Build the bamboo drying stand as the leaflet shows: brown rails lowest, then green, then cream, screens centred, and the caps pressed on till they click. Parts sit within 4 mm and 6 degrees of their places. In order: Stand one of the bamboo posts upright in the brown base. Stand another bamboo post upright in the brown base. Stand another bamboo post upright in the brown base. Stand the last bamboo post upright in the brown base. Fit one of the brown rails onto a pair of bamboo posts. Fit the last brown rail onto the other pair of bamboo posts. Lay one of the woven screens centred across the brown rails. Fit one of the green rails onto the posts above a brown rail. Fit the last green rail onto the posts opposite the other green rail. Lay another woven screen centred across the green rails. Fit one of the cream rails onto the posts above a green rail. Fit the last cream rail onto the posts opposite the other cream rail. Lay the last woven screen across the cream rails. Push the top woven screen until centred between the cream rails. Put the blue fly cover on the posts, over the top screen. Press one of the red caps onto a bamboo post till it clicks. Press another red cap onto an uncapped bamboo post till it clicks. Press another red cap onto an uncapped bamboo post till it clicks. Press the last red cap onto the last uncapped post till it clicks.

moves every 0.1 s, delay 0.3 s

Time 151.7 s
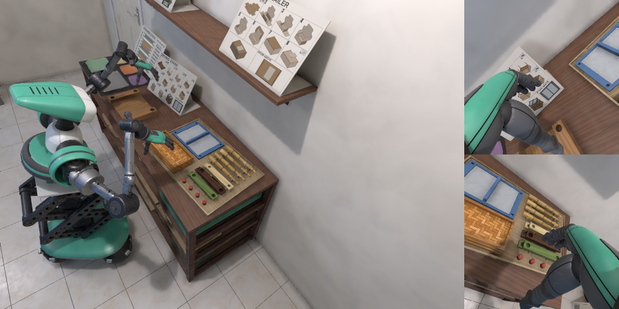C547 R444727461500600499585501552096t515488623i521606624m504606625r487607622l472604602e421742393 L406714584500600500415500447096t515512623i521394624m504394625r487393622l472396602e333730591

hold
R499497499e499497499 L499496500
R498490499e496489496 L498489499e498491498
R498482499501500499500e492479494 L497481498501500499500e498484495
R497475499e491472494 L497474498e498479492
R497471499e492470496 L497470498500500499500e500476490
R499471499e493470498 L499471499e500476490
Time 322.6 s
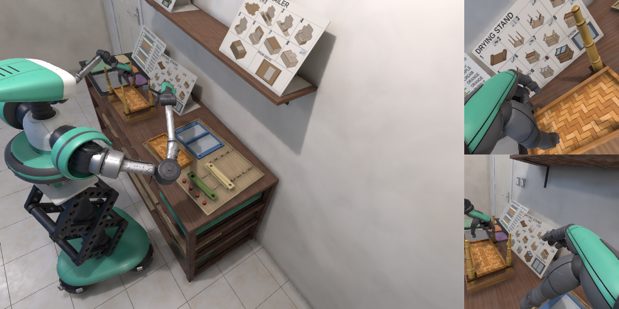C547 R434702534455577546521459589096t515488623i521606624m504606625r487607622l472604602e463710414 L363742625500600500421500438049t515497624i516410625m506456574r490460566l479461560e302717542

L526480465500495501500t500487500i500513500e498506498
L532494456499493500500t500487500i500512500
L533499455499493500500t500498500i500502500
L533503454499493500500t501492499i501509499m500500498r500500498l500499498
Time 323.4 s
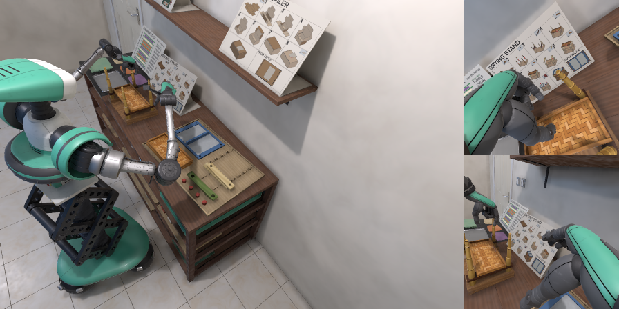C547 R434702534455577546521459589096t515488623i521606624m504606625r487607622l472604602e463710414 L379720604499600501429500429029t515484624i515424625m506456574r490460566l479461559e305716542

L528527461499494500500t500499500i500501500m501500500r500501500l500501500
L526534465500494500500t500504501i500494501m500500501
L524538468500495500500i499491502
L521542471499496499500
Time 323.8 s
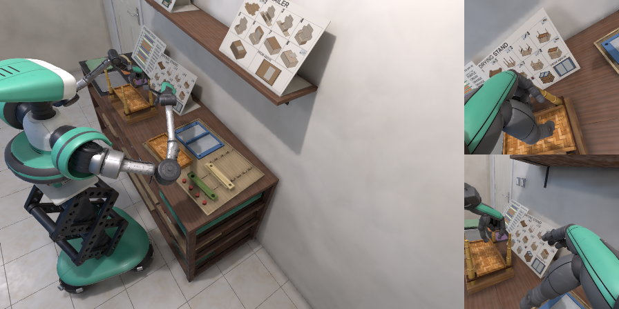C547 R434702534455577546521459589096t515488623i521606624m504606625r487607622l472604602e463710414 L393726587499600500437500423018t515477624i516432625m506456573r490459566l479460559e311722539

L519545474499496499500t500501500r500499500
L518547475500496500500
L517546476500496500500
L518546476500496500500
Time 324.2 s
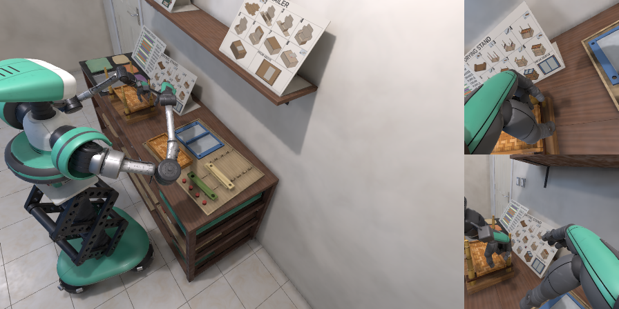C547 R434702534455577546521459589096t515488623i521606624m504606625r487607622l472604602e463710414 L403741574500600500443500418024t515480624i515426626m506457574r490460566l479461559e314731534

L517544477500496500500e507513485
L513536481500497500500
L509524487500498499500
L505513493
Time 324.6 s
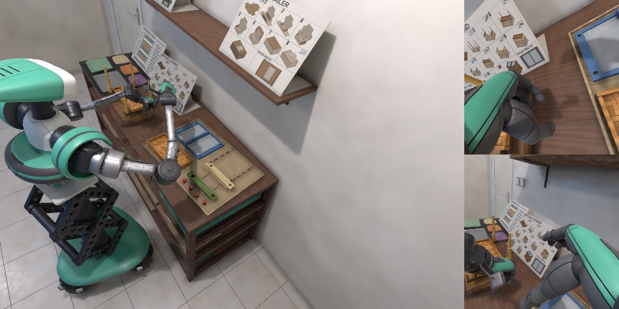C547 R434702534455577546521459589096t515488623i521606624m504606625r487607622l472604602e463710414 L411760564500600500448500415024t515480624i515426626m506457574r490460566l479461560e317739527

hold
hold
hold
hold
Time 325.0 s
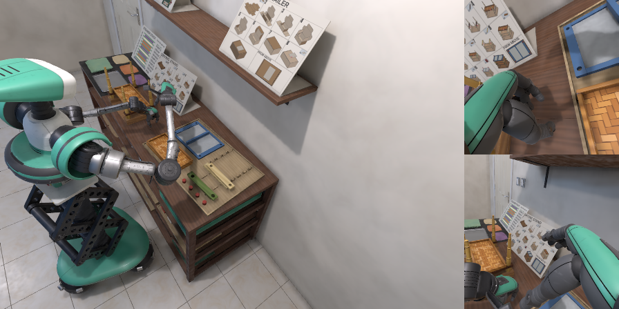C547 R434702534455577546521459589096t515488623i521606624m504606625r487607622l472604602e463710414 L415771558500600500450500413024t515480624i515426626m506456574r490460566l479461560e319742523

hold
L499500501
hold
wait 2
B500499499
